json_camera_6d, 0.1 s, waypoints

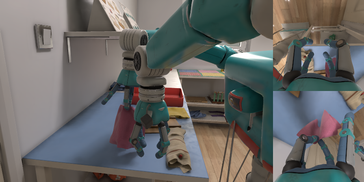R -28 52 630, -10 96 25, -18 23 -96, 0, tips 0 -7 120, 83 0 119, 0 6 120, -84 0 118. L 35 141 469, 0 97 24, -82 14 -56, 43, tips 0 29 123, 28 0 123, 0 -28 123, -28 0 123. Base. Camera 371, 0 -97 -24
{"right": {"position": [-0.028, 0.052, 0.630], "rotation": [0.979, 0.137, -0.150, -0.179, 0.231, -0.956], "gripper": 0.000, "thumb": [0.000, -0.007, 0.120], "index": [0.083, 0.000, 0.119], "middle": [0.000, 0.006, 0.120], "ring": [-0.084, 0.000, 0.118]}, "left": {"position": [0.035, 0.141, 0.469], "rotation": [0.572, 0.193, -0.797, -0.820, 0.138, -0.555], "gripper": 0.043, "thumb": [0.000, 0.029, 0.123], "index": [0.028, 0.000, 0.123], "middle": [0.000, -0.028, 0.123], "ring": [-0.028, 0.000, 0.123]}, "base": [0.000, 0.000, 0.000]}

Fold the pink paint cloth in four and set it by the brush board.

{"right": {"position": [-0.027, 0.053, 0.631], "rotation": [0.979, 0.137, -0.150, -0.179, 0.231, -0.956], "gripper": 0.000, "thumb": [0.000, 0.007, 0.110], "index": [0.085, 0.000, 0.117], "middle": [0.000, -0.016, 0.103], "ring": [-0.085, 0.000, 0.118]}, "left": {"position": [0.036, 0.141, 0.468], "rotation": [0.578, 0.191, -0.794, -0.816, 0.135, -0.562], "gripper": 0.044, "thumb": [0.000, 0.029, 0.123], "index": [0.028, 0.000, 0.123], "middle": [0.000, -0.029, 0.123], "ring": [-0.028, 0.000, 0.123]}, "base": [0.000, 0.000, 0.000]}
